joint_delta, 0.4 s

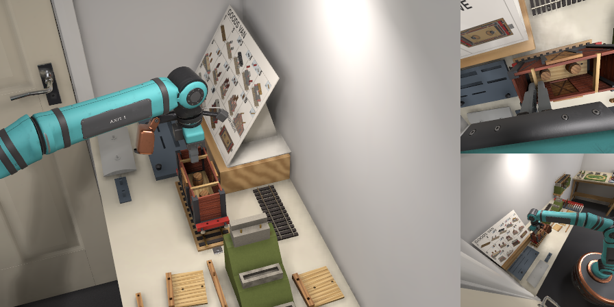R joints -3 16 77 0 86 -164, 825 45 159, 0 0 -100, -22 -98 0, 5. Base. Camera 353 -1095 1243, 34 67 -66, 87 -48 -4

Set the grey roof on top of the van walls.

R499501493500508506513 B500500500
